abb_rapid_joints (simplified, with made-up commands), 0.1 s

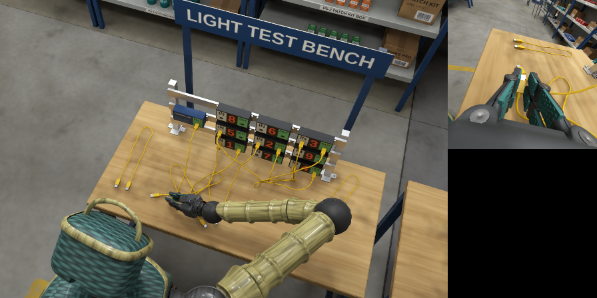R joints 80 47 55 118 -29 16 98, 619 -14 894, 39 77 -51, 90 -44 2, 16. Torso joints 821. Base. Camera -192 -264 2591, 54 4 -84, 11 -99 3
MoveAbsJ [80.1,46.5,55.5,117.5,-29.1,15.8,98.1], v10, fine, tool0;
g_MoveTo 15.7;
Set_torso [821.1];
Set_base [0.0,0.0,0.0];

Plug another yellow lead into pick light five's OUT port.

MoveAbsJ [70.2,50.1,60.7,119.7,-40.9,27.5,106.2], v400, fine, tool0;
g_MoveTo 14.6;
